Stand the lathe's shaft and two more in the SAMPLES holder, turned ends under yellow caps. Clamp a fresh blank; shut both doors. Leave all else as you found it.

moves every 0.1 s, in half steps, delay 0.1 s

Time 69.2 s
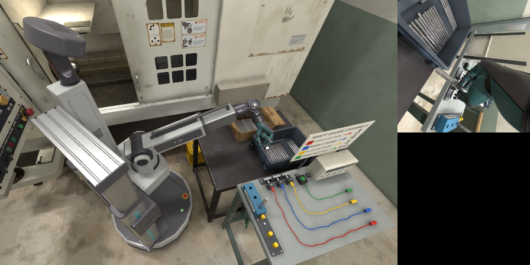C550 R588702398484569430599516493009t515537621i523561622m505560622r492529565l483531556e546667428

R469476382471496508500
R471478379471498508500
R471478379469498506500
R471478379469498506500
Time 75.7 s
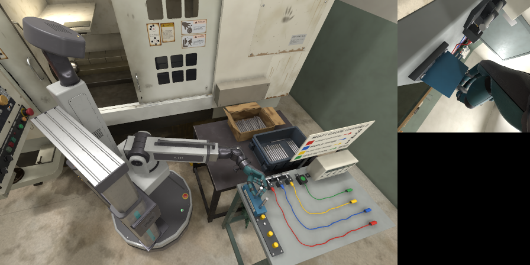C550 R571712338484501401599500484013t515534621i523562622m506562623r492529565l483531557e527708391

R504494522
R508488539
R513480557504500501500t500498501i500501500m500502500r500500503l500500502
R524474578521498501500r499501507l500499506
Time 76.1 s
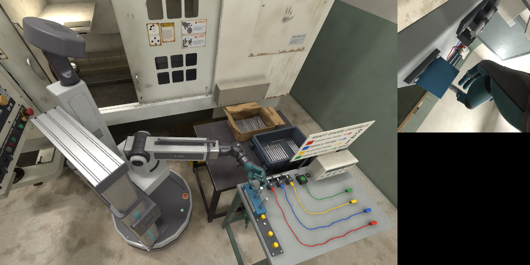C550 R573711344484501401599500484013t515534621i523562622m506561623r492529565l483531557e528707395

R534472590535494501500i500502501r499501505l499500510
R539480602544490501500l500500506
R540492605550488501500i500500501r500501503
R542502605551488505500r500501503l501500505
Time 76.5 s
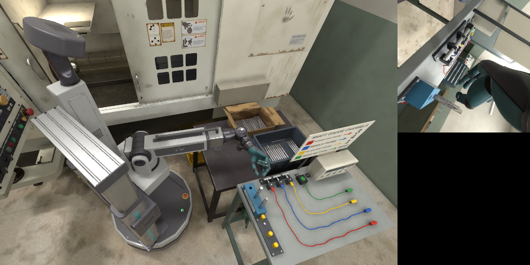C550 R580707364489527404599505490017t515532622i524564623m506563623r492530571l482531564e533693408

R545510602551488505500r500501503
R548514599553488505500r500501503
R554518596553490507500r500501503l500501502
R560520590553490507500
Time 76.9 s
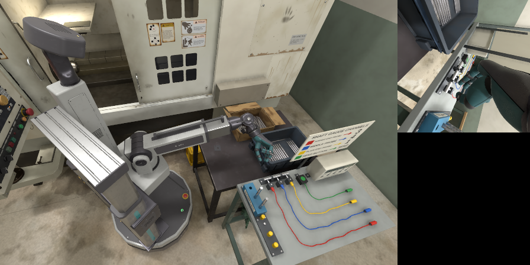C550 R589710387494561421599511502016t515532622i523563623m506563623r492531576l483530568e540680417

R567520584551490507500l500501501
R574522578553492507500l500501501
R579524574554492509500l500501502
R584526569554492509500
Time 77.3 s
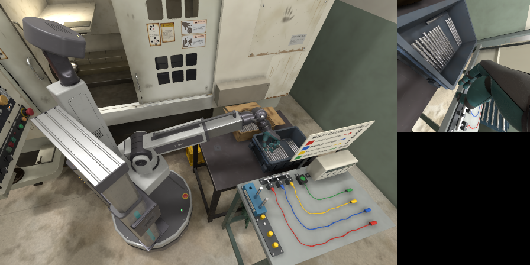C550 R604716406494586449598515513016t515532622i523563623m506563623r492532578l482532569e555673420

R587530564554494509500
R585532558551494507500
R575530551545494507500
R557524537534496504500
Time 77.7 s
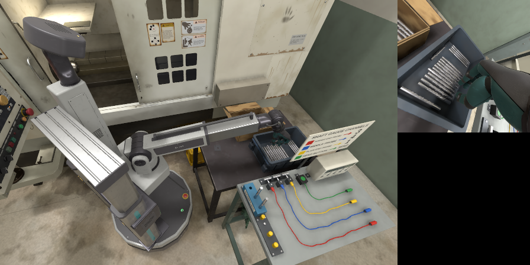C550 R621722421488598483596516524016t515532622i523563623m506563623r492532578l482532570e575673416

R537516523523498502500
R517508508
R504504501
hold
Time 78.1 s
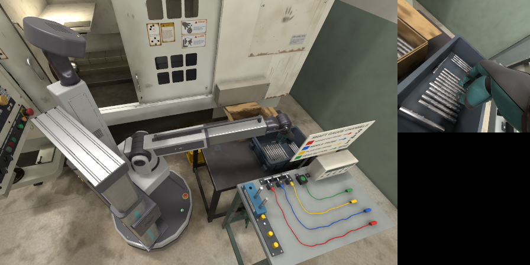C550 R628725426486599496595514528016t515532622i523563623m506563623r492532578l482532570e585676413

hold
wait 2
R500502500
hold
hold
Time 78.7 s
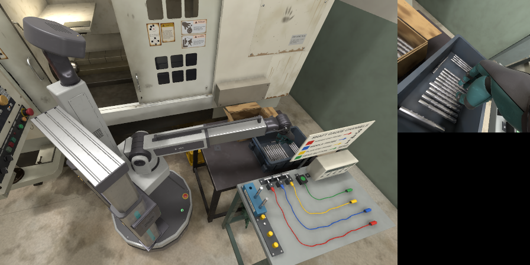C550 R628725426487599496595514528016t515532622i523563623m506563623r492532578l482532570e585676413

hold
R500510500499500504500
R499524502497500511500
R499548502494500518500
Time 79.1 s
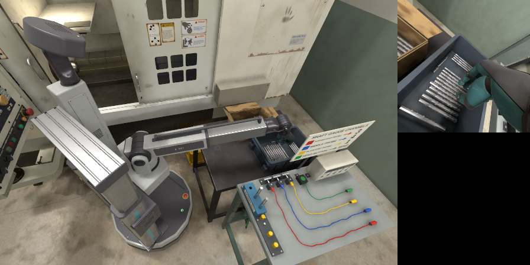C550 R628727426484599496595516527016t515532622i523563623m506563623r492532578l482532570e585677413

R499570504495498522500
R501580502496498516500
R501580502498500507500
R499562502
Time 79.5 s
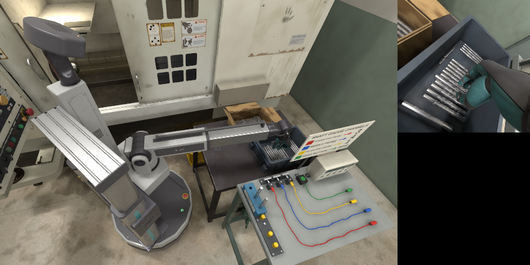C550 R627742426472596492592529527016t515532622i523563623m506563623r492532578l482532570e592687415

R499542502
R500520500
R500506500
hold
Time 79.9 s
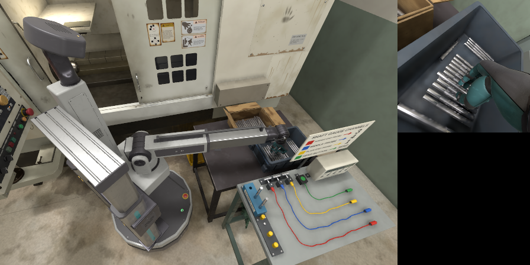C550 R627750426472596492592529527016t515532622i523563623m506563623r492532578l482532570e592695415

hold
hold
hold
R501498502
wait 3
R499508498499500502500
R499518496
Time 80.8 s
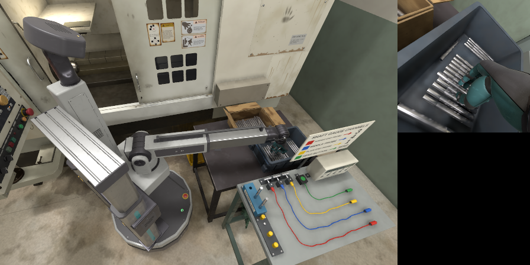C550 R627750426472596492592529527016t515532622i523563623m506563623r492532578l482532570e592695415

R499520498
R502516501
R507512502
R509512504i501502500
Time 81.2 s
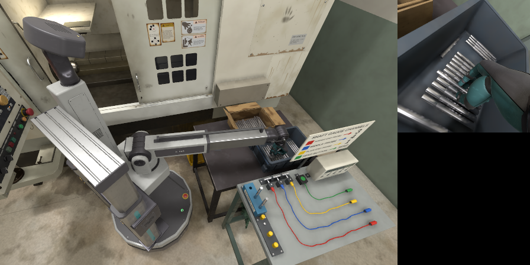C550 R627753426471595492592530527014t515532622i523561622m506562622r492532578l482532570e593698415

R512512505i501505501m500504501
R514510505i501507501
R514508505i501510502m501508503
R514508505499500498500i502512502m501510504
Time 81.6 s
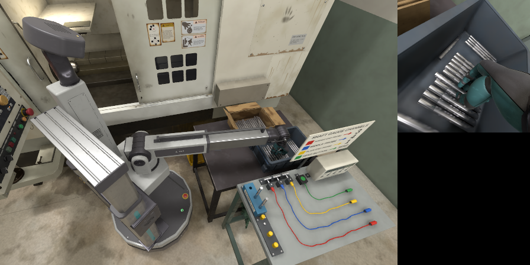C550 R629754426471595492592530527010t515532622i523556621m506558620r492532578l482532570e595699415

R509508504502500491500i502513502m501511504
R502510501506500484500i502514502m501512504
R498514501507500480500i502514502m501512504
R498514501505500480500i502513502m501512504
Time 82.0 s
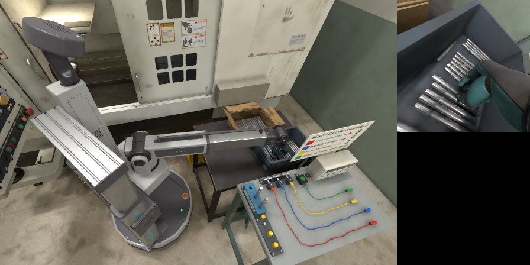C550 R631754427480598494594521528014t515532622i523561623m506561621r492532578l482532570e593700415

R504512501503500487500t500499500
R511506503
R516506504i500502500
R516502506i500498500m500502501
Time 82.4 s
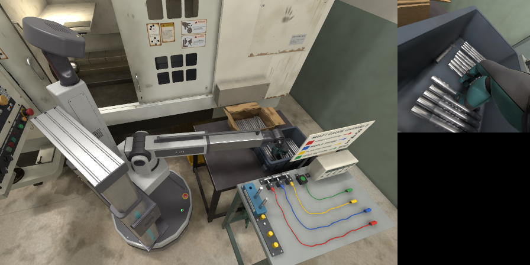C550 R632755427487599496595513528026t515530622i525572624m507569625r492532578l482532570e588702414

R511496503i499493499m499500500
R502492501t499504499i499492499m499497499
R491494498t499503500m499494498
R483500496t500501500m500494498
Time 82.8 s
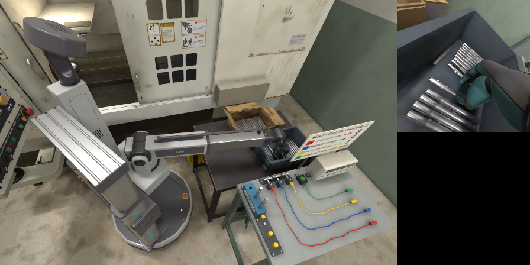C550 R633754428487599496595513528021t515531622i524565623m506569625r492532578l482532570e590701414

R487512497
R498518501
R507514504
R512506505
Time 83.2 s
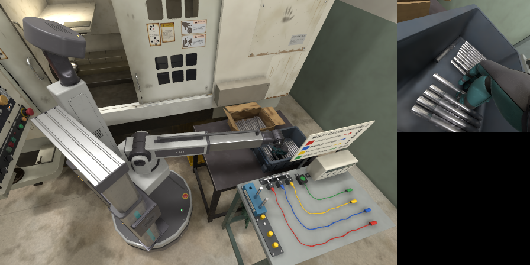C550 R632756427488599496595513528018t515531622i524564623m506564623r492532578l482532570e588703413

R514500505
R511496503
R505490503
R501486502
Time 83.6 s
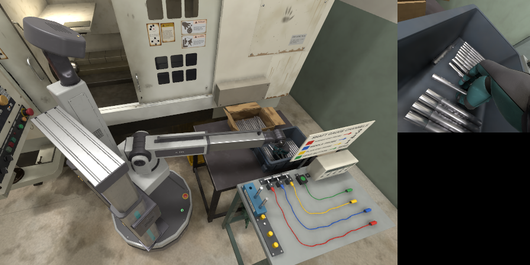C550 R634755428487599496595513528018t515531622i524564623m506564623r492532578l482532570e590703414

R494492500
R489502497
R491512498501500496500
R496520501502500493500
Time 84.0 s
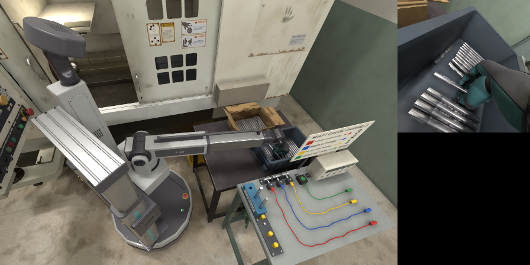C550 R633754427488599496595512528017t515532622i524564623m506564623r492532578l482532570e589702414

R499524502502500493500
R501518502502500493500
R500518500
hold
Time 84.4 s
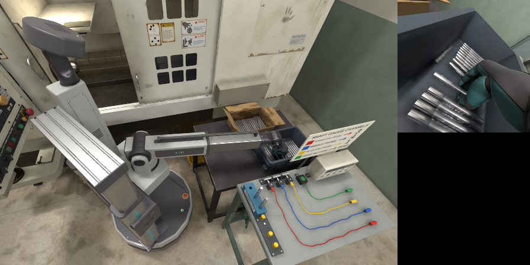C550 R633757427494600498596506528016t515531622i524563623m506562622r492532578l482532570e586705413

Rm500503502
hold
Rt500500499m500502502
Ri500498500m500498501
Rt501500500
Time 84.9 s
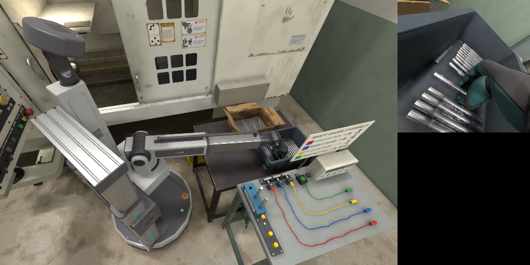C550 R633757427495600499596505528016t515531622i524562622m506561622r492532578l482532570e586705413

Rt500500501i500498500m500498501
R498516501i500497499m500498501
Ri500496499m500498501
Rm500503501
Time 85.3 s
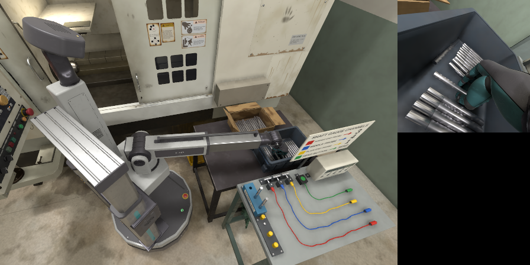C550 R633757427495600498596506528013t515531622i524559622m506558622r492532578l482532570e586705413

Rt500499500i500501500
Rt500502499i500505501m500503501
Rt501510497i499501500m500497500r500499498l500500499
Rt502519493i499496499m500492498r500499496l501499497
